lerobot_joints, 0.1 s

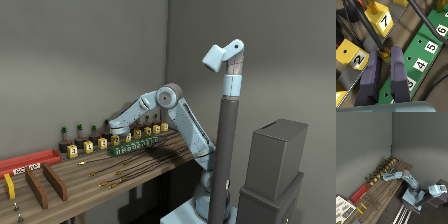R joints -31 29 -8 102 -90 65 -76, 622 86 97, 58 -65 -50, -75 -66 -1, 13. Torso joints 327. Base. Camera -342 725 510, 68 -69 -23, -70 -71 5
{"j1.pos": -31.0, "j2.pos": 28.8, "j3.pos": -8.2, "j4.pos": 102.4, "j5.pos": -90.3, "j6.pos": 65.1, "j7.pos": -75.6, "grip.pos": 18, "t1.pos": 327.4, "forward.pos": 0.0, "left.pos": 0.0, "turn_left.pos": 0.0}

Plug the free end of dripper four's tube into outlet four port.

{"j1.pos": -30.7, "j2.pos": 28.0, "j3.pos": -8.4, "j4.pos": 104.4, "j5.pos": -91.0, "j6.pos": 64.2, "j7.pos": -74.1, "grip.pos": 0, "t1.pos": 327.4, "forward.pos": -0.1, "left.pos": -0.1, "turn_left.pos": 0.0}
